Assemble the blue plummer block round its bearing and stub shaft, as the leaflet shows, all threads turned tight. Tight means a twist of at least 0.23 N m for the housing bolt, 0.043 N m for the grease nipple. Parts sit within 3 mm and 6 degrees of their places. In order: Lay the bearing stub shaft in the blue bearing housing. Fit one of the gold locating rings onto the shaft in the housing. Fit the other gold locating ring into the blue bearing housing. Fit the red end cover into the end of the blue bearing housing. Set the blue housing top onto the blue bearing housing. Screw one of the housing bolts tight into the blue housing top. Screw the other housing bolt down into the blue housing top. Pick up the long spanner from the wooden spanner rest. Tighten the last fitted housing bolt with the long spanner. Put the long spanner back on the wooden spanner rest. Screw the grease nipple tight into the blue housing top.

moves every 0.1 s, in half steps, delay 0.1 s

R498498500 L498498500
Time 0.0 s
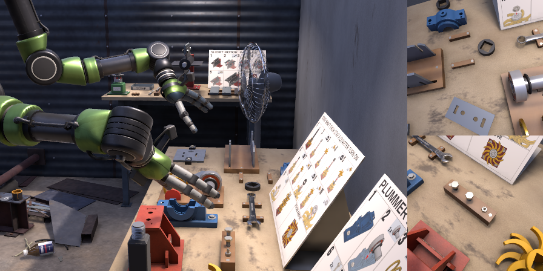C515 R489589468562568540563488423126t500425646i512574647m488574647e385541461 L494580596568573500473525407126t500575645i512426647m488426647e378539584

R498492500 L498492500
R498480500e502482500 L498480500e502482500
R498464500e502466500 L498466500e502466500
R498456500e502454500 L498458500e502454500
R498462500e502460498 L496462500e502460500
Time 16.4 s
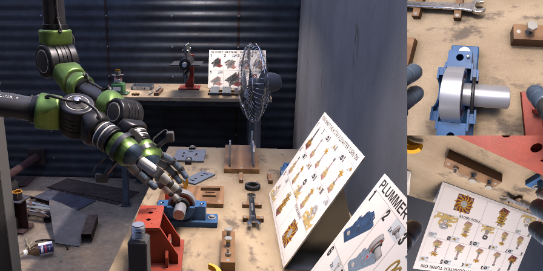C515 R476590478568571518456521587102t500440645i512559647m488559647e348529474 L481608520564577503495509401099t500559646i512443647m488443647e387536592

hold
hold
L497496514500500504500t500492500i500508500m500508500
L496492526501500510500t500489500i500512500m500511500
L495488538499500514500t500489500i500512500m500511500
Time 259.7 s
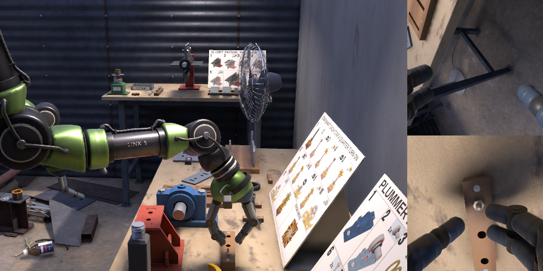C515 R512620476500600500400500507020t500481645i512518646m488518647e416554444 L414620561564570532439571464080t500550645i512452646m488452646e313538525

Re507440504 L498444500e500442500
Re509440504 L498448500e502444500
Re511440505 L498452500e502444500
Re511440505 L498456500e503446503
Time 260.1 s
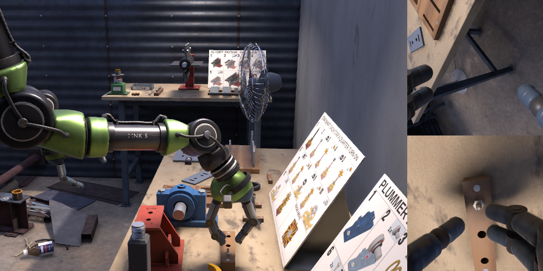C515 R512619476500600500400500507020t500482645i512518646m488518647e417545445 L414612561563571532439571464080t500550645i512452646m488452646e313529525

Re511448505 L498460500e501452502
Re509456504 L498464500e501460502
R498496500e507464504 L498468500e500468500
Re507472504 L498472500e500474500
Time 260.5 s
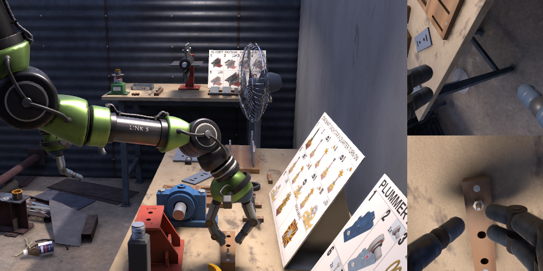C515 R512620476500600500400500507020t500482645i512518646m488518647e419536446 L414606561563571532439571464080t500550645i512452646m488452646e314521525

L498478500e500480500
L498484500e500486500
hold
hold
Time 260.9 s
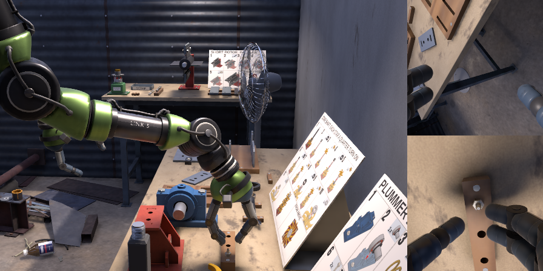C515 R512619476500600500400500507020t500482645i512518646m488518647e420532446 L414603561563571532439571464080t500550645i512452646m488452646e314518525

hold
R494510499
R490524498500498498500
R490534498
R492534498
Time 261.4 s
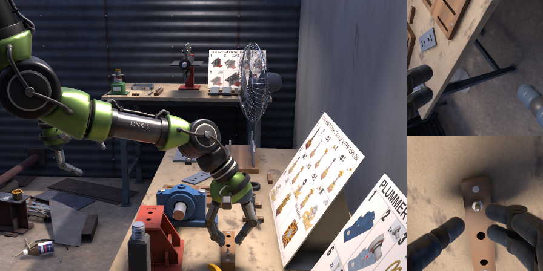C515 R512621476500600500400500507020t500482645i512518646m488518647e421532446 L414603561563571532439571464080t500550645i512452646m488452646e314517525

hold
R496512499
hold
R498500500
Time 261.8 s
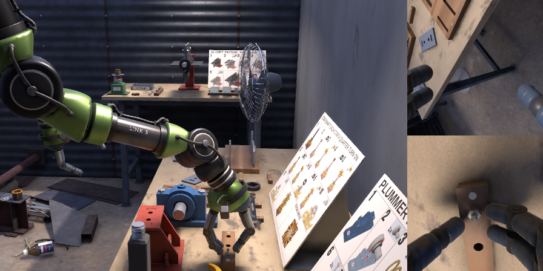C515 R511625475501600500400501506020t500482645i512518646m488518647e421532447 L414603561564571532439571464080t500550645i512452646m488452646e314517525

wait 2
Rt500504500i500496500m500495500
hold
Ri500496500m500495500
Rt500504500i500496500m500495500
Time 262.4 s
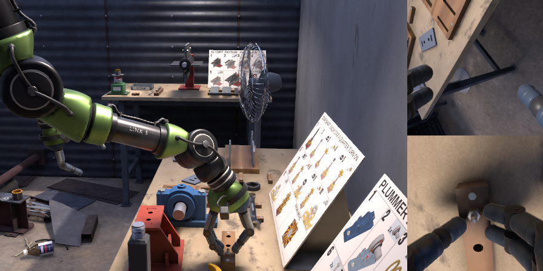C515 R511625475501600500400501506014t500484645i512515646m488515647e421532447 L414603561564571532439571464080t500550645i512452646m488452646e314517525

Ri500496500m500495500
Rt500504500i500496500m500495500
Rt500504500i500496500m500495500
Rt500504500i500496500m500495500
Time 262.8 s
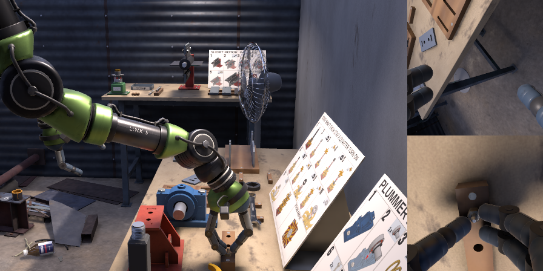C515 R511625476501600500400501506005t500488645i512511646m488510647e421532447 L414603561564571532439571464080t500550645i512452646m488452646e314517525

Rt500504500i500496500m500496500
Rt500499500i500499500m500499500
Rt500502499i500497499m500498499
Rt500504498i500496498m500497498
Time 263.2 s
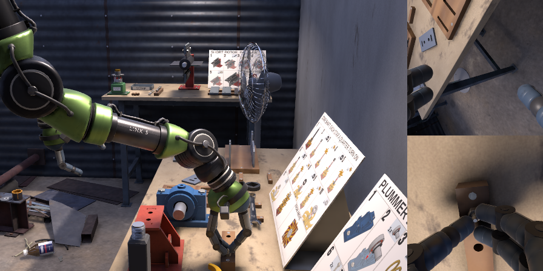C515 R511625476501600500400501506000t500491645i512509647m488505647e421532447 L414603561564571532439571464080t500550645i512452646m488452646e314517525

R498498500
R498492500t500505498i500496498
R498484500
R498476500
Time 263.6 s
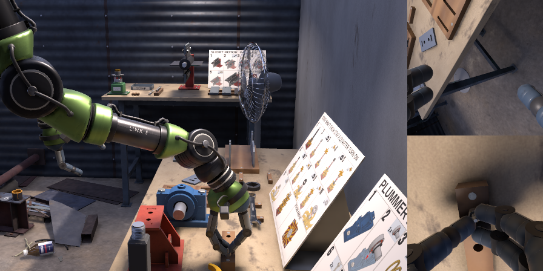C515 R511625476501600500400501506000t500492645i512509646m488503645e421532447 L414603561564571532439571464080t500550645i512452646m488452646e314517525

R495454505500494500500t500503499i500495498
R490426514500484500500
R482400531500474500500
R471386548500466500500 L498498500
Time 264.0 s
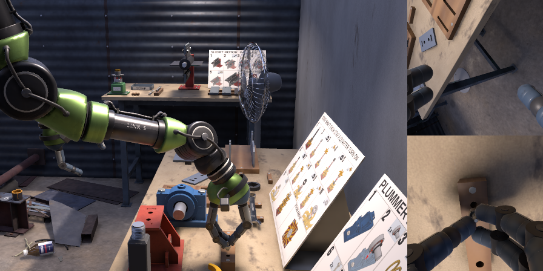C515 R511619476501600500400501504000t500492645i512509646m488503645e418533445 L414603561563571532439571464080t500550645i512452646m488452646e314517525

R458394570500460500500
R446414592500458500500
R435442610500458502500
R430468621500458502500
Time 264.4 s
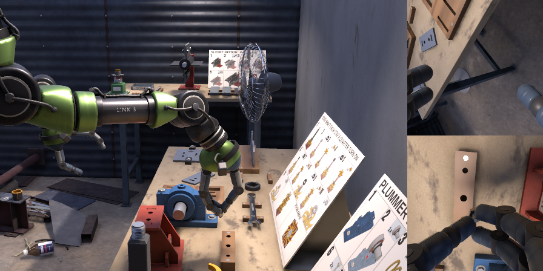C515 R506603485501600500401501485000t500492645i512509646m488503645e412534444 L414602561564571532439571464080t500550645i512452646m488452646e314517525

R427484626500460502500
R427494628500460500500
R427500628502460500500
R427506628502458500500
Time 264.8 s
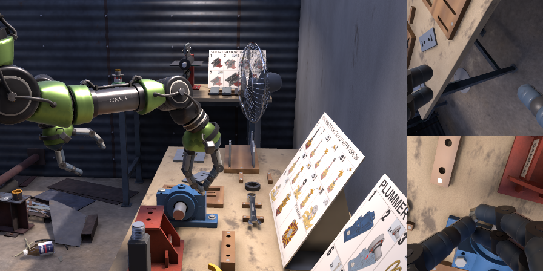C515 R495599504501600499407500464000t500492645i512509646m488503645e410534447 L414602561564571532439571464080t500550645i512452646m488452646e314517525

R431510617502462500500
R443512597502468500500
R460512568502478500500
R476508537
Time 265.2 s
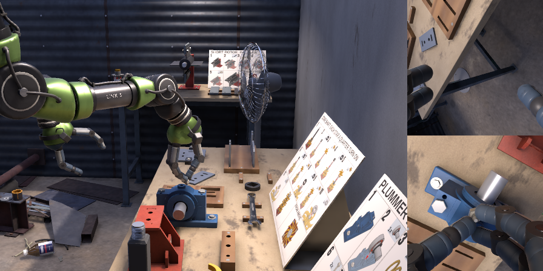C515 R485601523501600500416501445000t500492645i512509646m488503645e410533451 L414602561564571532439571464080t500550645i512452646m488452646e314517525

hold
hold
hold
hold
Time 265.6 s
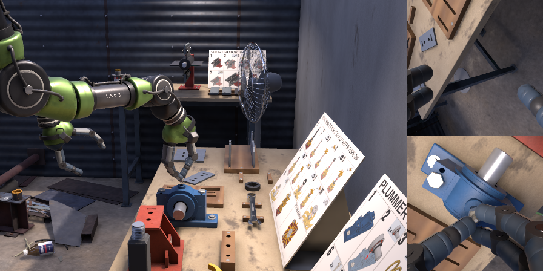C515 R482602528501600500419501441000t500492645i512509646m488503645e411533453 L414603561564571531439571464080t500550645i512452646m488452646e314517525

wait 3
R499500498
hold
hold
R500504498500500502500
R500508498
R502512499
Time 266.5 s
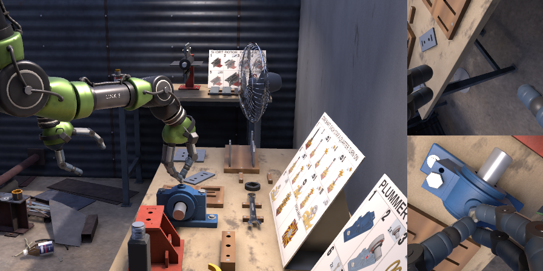C515 R482602528500600500419501441000t500492645i512509646m488503645e411533453 L414602561564571531439571464080t500550645i512452646m488452646e314517525

R500512498
hold
hold
hold
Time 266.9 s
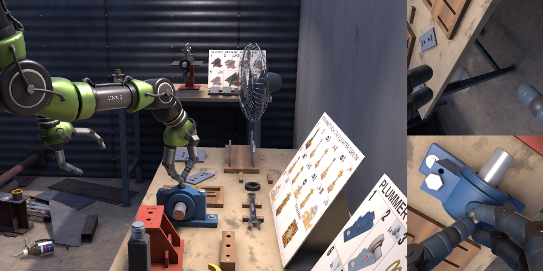C515 R482604528500600500419500441000t500492645i512508646m488503645e411533454 L414603561564571531439571464080t500550645i512452646m488452646e314517525

R499502498498538500500
R502502499498576500500
R504502499498616500500
R506502500500638500500
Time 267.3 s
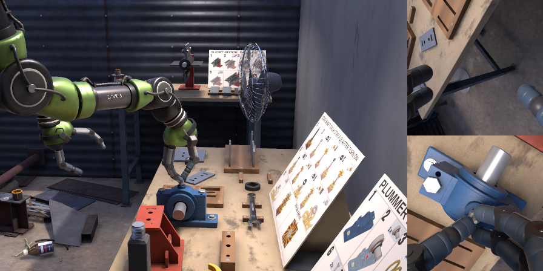C515 R482604528499600500412499452000t500491645i512507646m488503645e412532455 L414602561564571532439571464080t500550645i512452646m488452646e314517525

R507502498500650498500
R509502496499656496500
R508502494497658495500
R508502494497658497500
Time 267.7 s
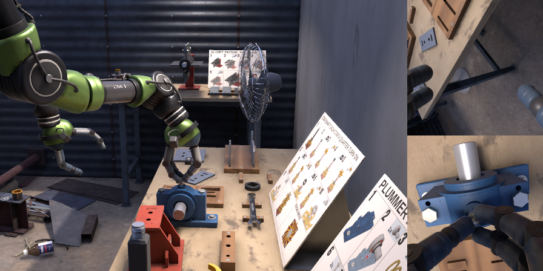C515 R483604528498600501403498524000t500491645i512508646m488503645e417529464 L414603561564570531439571464080t500550645i512452646m488452646e314517525

R508500492497658497500
R506500491496658499500
R505500489496660499500
R505500489496660499500
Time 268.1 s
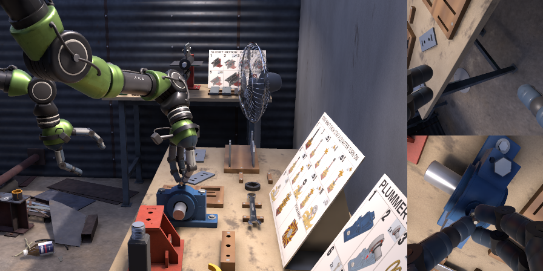C515 R484604527499600501453499588000t500492645i512508646m488503645e427520477 L414602561564570532440571464080t500550645i512452646m488452646e314517525

R503500488496658499500
R501500488496658499500
R499500487498658500500
R497500487498660500500
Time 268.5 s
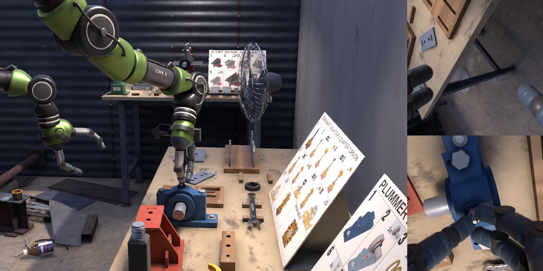C515 R484604527500600501533499594000t500491645i512508646m488503645e439509485 L414602561564570532440571464080t500550645i512452646m488452646e313517525

R495500488500660500500
R495500488500660502500
R492500490500658502500
R491500494500658502500
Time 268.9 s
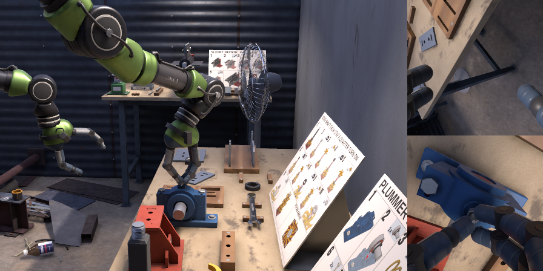C515 R483604526501600500592499538000t500491645i512508646m488503645e442511479 L414603561564571531440571464080t500550645i512452646m488452646e314517525

R491500496500658502500
R490500498502660500500
R492500500502660500500i500498500m500499500
R493502502502660500500
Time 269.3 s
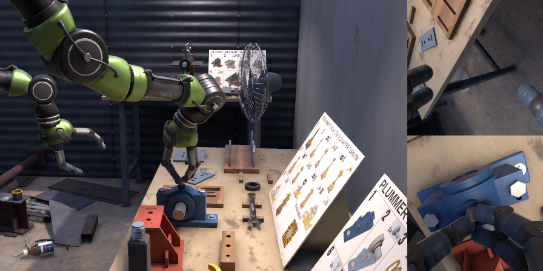C515 R482604525501600499591499458000t500491645i512507645m488503645e434522467 L414602561564571531439571464080t500550645i512452646m488452646e314517525

R495502505502660500500
R497502505502660499500
R499502506502654499500
R500502506503646497500
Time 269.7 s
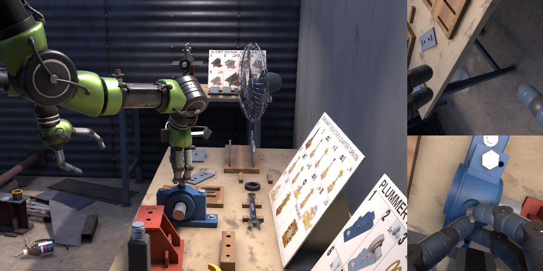C515 R481604526499600498529498404000t500490645i512506646m488502645e422530457 L414602561564570531440571464080t500550645i512452646m488452646e314517525

R503502505503628497500
R503500503503588497500
hold
R502500499503520497500
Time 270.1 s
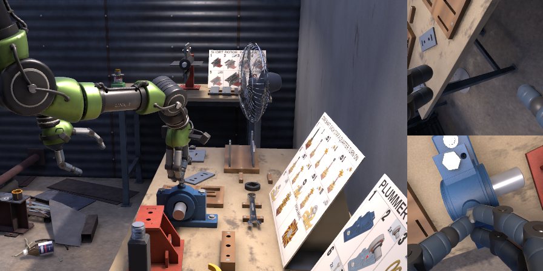C515 R481604527499600498461498408000t500490645i512507646m488502645e414532453 L414602561564570531440571464080t500550645i512452646m488452646e314517525

hold
hold
hold
Rt500503499i500499500
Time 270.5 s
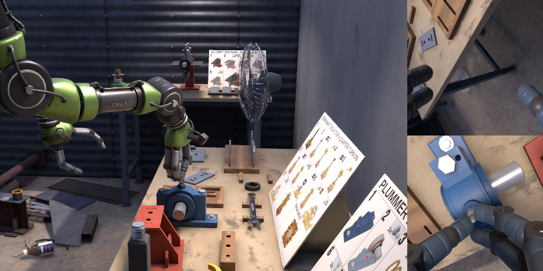C515 R481604528500600500453499412000t500491645i512507646m488502645e412533453 L414602561564570531440571464080t500550645i512452646m488452646e314517525

Rt500501500
Rt500499500i500501500m500501500
Rt500497500i500503500m500503500
Rt500496500i500504500m500504500
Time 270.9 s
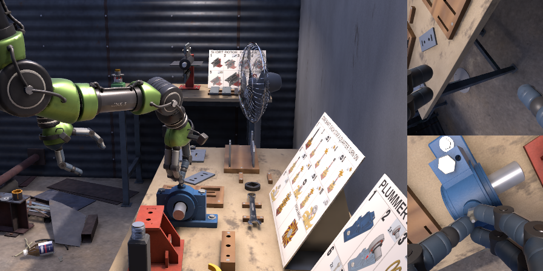C515 R481604528500600500453500412000t500490645i512508646m488502645e412533452 L414602561564570531440571464080t500550645i512452646m488452646e314517525

Rt500495500i500506500m500508500
Rt500495500i500504500m500508501
Rt500496500m500507501
Rm500505501
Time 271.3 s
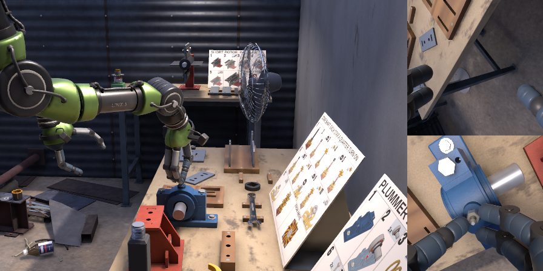C515 R482604527500600500453500412009t500485645i512513646m488509645e412533452 L414602561564571531439571464080t500550645i512452646m488452646e314517525

R502496499t500501500m500503501
R506492500
R511488499
R511488499
